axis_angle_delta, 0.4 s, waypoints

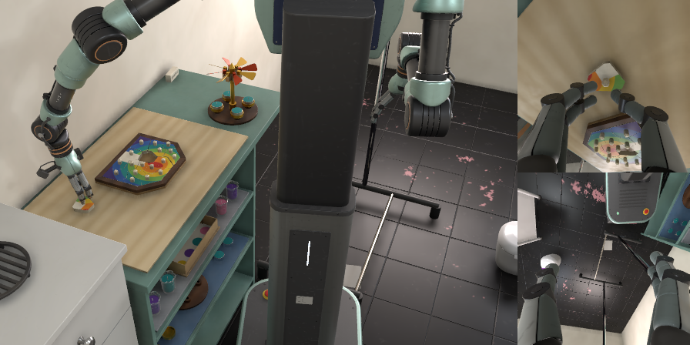R 257 -242 969, 0 0 -100, 0 100 0, 126, tips 0 -75 146, 12 74 147, -12 74 147. L -49 636 860, 4 -17 -98, 76 65 -8, 19, tips 0 19 146, 12 -17 147, -12 -17 147. Base. Camera -1249 35 1955, 77 7 -63, 10 -100 1

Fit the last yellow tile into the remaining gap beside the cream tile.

left position: 0.0 0.0 -1.9; gripper: 1.9; index: 0.0 0.0 0.0; middle: 0.0 0.0 0.0
base: 0.0 0.0 0.0
